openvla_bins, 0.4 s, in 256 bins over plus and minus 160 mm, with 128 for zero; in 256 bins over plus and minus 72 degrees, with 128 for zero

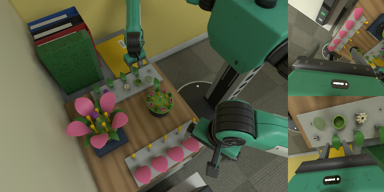R -48 -160 1056, 1 50 87, -87 44 -24, 43. L 183 155 552, 1 49 87, -82 -50 29, 110. Base. Camera 1716, -1 -50 -87

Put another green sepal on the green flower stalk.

128 130 131 128 128 128 100 128 128 128 128 128 128 255 128 128 128
